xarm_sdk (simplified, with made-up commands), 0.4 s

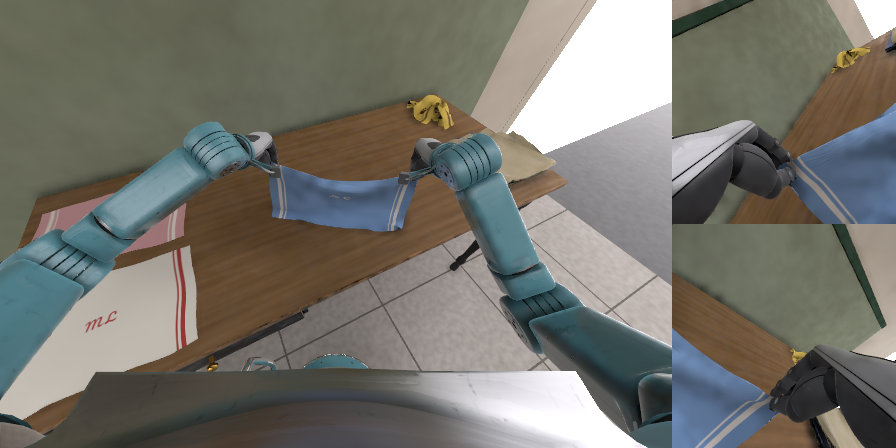R 564 -200 977, 26 -2 -96, 96 -7 26, 0, tips 15 38 124, 22 49 125, 4 46 124. L 588 167 977, 26 -2 -97, -96 7 -26, 0, tips 18 -45 121, 23 -56 125, 6 -52 124. Base. Head 0 55. Camera 135 0 1368, 57 0 -82, 0 -100 0
right.set_servo_cartesian([564.3, -199.5, 977.3, 164.8, 0.0, 85.9])
right.set_gripper_position(0)
right.move_thumb(15.5, 38.4, 124.4)
right.move_index(21.5, 48.8, 125.2)
right.move_middle(4.3, 46.1, 124.2)
left.set_servo_cartesian([587.6, 166.6, 977.5, -165.2, -0.2, -94.0])
left.set_gripper_position(0)
left.move_thumb(17.6, -44.9, 121.2)
left.move_index(22.8, -56.4, 125.5)
left.move_middle(6.0, -51.7, 123.9)
base.move(0.0, 0.0, 0.0)
head.move(-0.1, 55.0)

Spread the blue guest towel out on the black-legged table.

right.set_servo_cartesian([564.1, -199.6, 977.4, 164.7, 0.0, 85.9])
right.move_thumb(20.2, 76.5, 103.6)
right.move_index(17.6, 23.1, 110.6)
right.move_middle(5.2, 35.8, 117.2)
left.set_servo_cartesian([587.2, 166.7, 977.3, -165.1, -0.2, -93.9])
left.set_gripper_position(1)
left.move_thumb(19.6, -72.0, 105.9)
left.move_index(18.8, -30.8, 112.4)
left.move_middle(5.3, -42.1, 118.6)
base.move(43.0, 3.4, -1.5)
